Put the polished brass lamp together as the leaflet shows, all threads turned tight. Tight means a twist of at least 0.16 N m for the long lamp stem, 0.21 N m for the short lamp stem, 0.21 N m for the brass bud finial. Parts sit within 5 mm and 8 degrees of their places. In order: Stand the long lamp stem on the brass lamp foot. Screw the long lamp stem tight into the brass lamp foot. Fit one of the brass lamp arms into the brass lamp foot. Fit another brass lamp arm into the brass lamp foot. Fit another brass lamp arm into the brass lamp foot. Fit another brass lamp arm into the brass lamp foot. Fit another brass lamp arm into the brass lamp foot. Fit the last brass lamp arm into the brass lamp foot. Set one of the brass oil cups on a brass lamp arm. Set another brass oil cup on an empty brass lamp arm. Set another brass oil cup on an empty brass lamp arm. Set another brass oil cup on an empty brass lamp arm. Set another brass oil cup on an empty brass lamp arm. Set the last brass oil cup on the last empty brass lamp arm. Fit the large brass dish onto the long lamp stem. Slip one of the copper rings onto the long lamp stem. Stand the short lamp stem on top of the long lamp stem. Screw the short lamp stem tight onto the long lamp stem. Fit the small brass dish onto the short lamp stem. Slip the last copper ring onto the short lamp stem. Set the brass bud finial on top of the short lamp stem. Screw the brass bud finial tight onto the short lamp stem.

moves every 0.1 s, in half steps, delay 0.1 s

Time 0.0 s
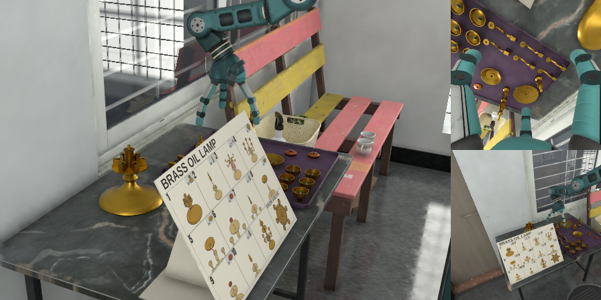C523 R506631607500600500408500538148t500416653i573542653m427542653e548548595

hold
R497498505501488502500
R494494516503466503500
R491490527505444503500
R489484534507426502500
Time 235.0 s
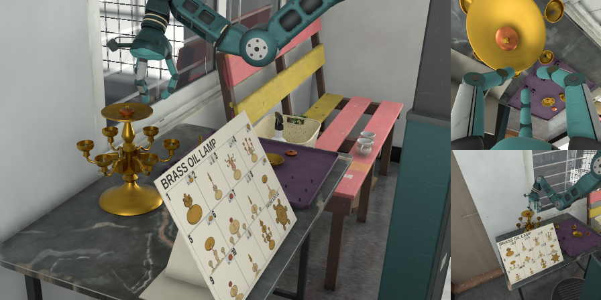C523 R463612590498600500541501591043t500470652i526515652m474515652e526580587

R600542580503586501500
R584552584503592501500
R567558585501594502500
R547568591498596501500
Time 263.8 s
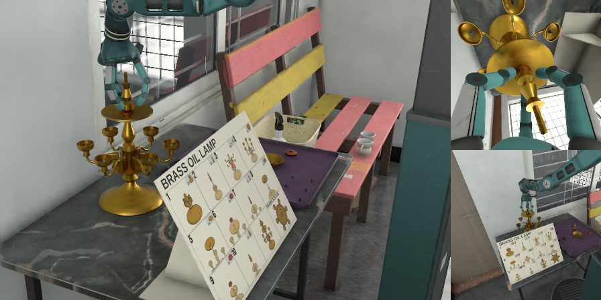C523 R446614578519596480566472430038t500473652i524514652m476514653e512543574

R499500498501432502500
R500500500500476500500
hold
hold
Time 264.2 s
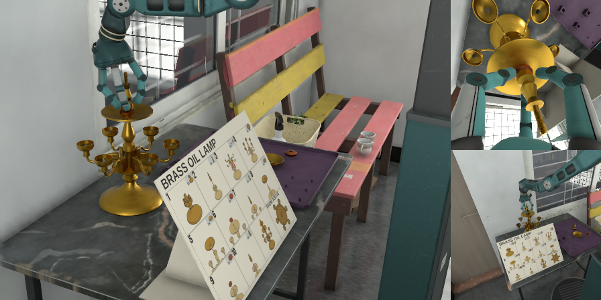C523 R446614578525596489589473462038t500473652i524514652m476514653e513545574

Rt500502500i498499500m503498499
Rt500508500i493496500m505497499
Rt500510500i492495500m504497500
R501500502500510500500t500504500i496498500m504498500
R503500501500550500500t500499500i501500500m503498501
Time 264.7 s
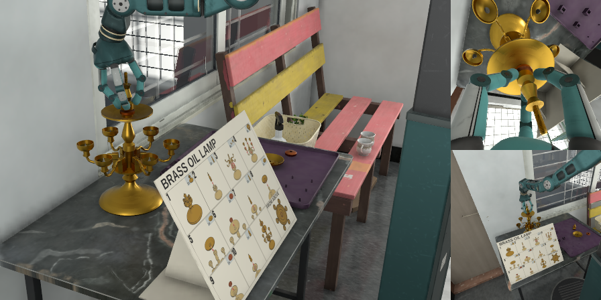C523 R446614578525596489588473462029t500478653i519511653m480512652e513545574

R505502502500592500500t500504499i496497498m503498499
R504502503500614500500t500509496i489494495m509495495
R504500505500618500500t500514494i483490492m514492492
R505500502502620499500t500514494i483490491m515491492
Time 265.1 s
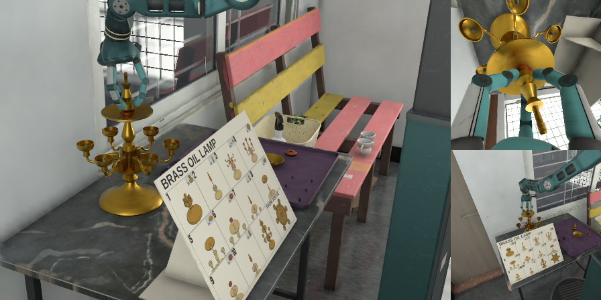C523 R446614578514596477554473420026t500479653i518511652m481511652e513545574

R504500500501620497500
R506498499499618498500
R506498499500618500500t500512495i485491492m513492493
R505498497500618500500t500510496i487492493m511493494
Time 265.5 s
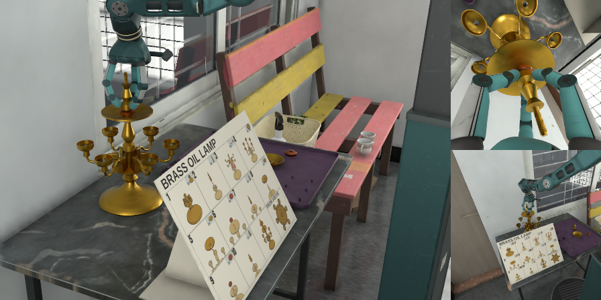C523 R447615578491596474471473408025t500480652i518510652m482511652e512543574

R503498496497620499500t500509497i488493494m510494495
R503498496497620499500t500510496i487492493m512493494
R503500496497620499500t500512495i485491492m513492493
R500500496500618500500t500513494i483490491m515491492
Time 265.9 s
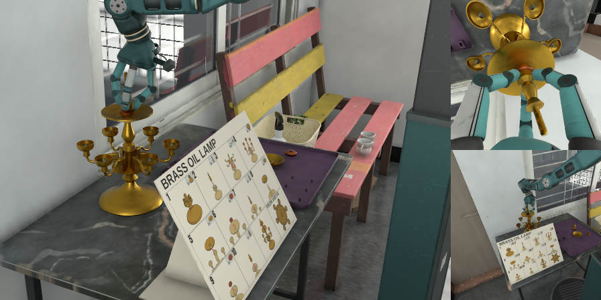C523 R447615578475596491410473465025t500480652i518510652m481511652e510541574

R500498496500618500500
R498498496498618501500t500510496i486491493m513493494
R496500497498620501500t500509496i487492493m511494494
R497498499498620501500t500510496i486491493m513493494
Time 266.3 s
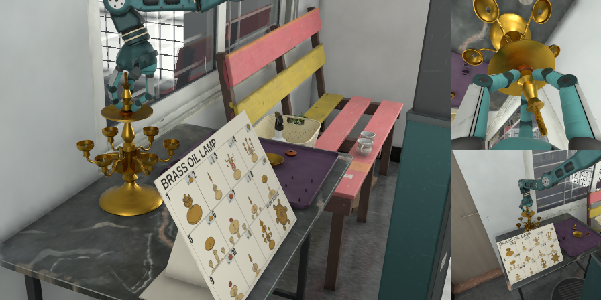C523 R447615578477596514416473547025t500480652i518510652m482511652e510540574

R497500499501620502500t500508497i488492494m510494495
R496500500501620502500t500510496i486491493m512493494
R496500500501620502500t500511496i484490492m513493493
R496500502501618502500t500512495i483489491m515492492
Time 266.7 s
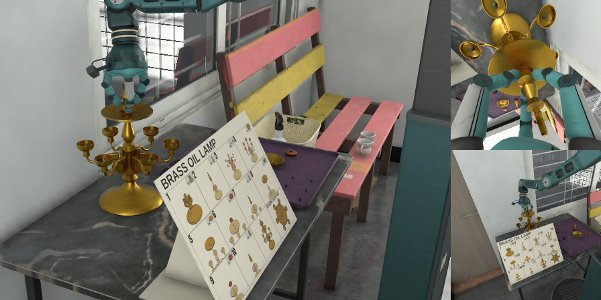C523 R447615578497596527484473595025t500480652i518511653m482511652e510541575

R495500504501618502500i483489490
R496500506501620502500i482489490
R498500505501620502500i482489490
R499500507503618501500
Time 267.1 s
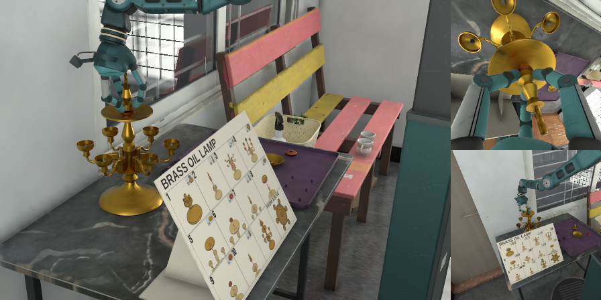C523 R446615578519596519563473573024t500481652i518511653m482510652e511543575

R499500507503610501500i483489491m515492492
R500500504503570501500i483489490m515492492
R501498502504526500500
Rt500510496i485490492m513494494
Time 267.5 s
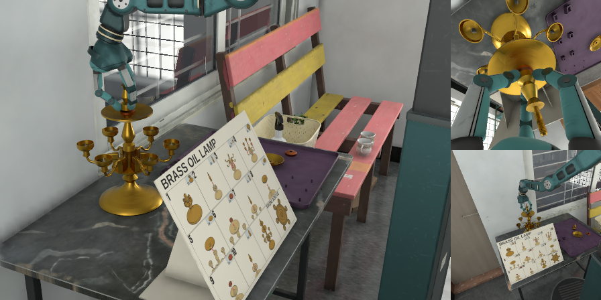C523 R446615578526596501596474512024t500481652i518511653m482510652e513545575

Rt500511495i483489491m514493493
Rt500512495i483489490m515492492
Ri482489490m515492492
Ri483489490m515492492
Ri483489490m515493492
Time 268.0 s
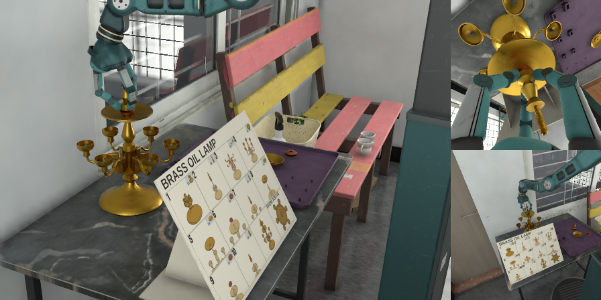C523 R446615578527596502596473510024t500481652i518511653m482510652e513545574

Ri483488490m515493492
Ri483488490m515493492
Ri483488490m515493492
Ri483488490m515493492
R503498501t500506498i491494496m508496497
Rt500501500i499500500m501500500
R503498501500498500500t500499500i501500500m499500500
Rt500499500i501501500m499501500
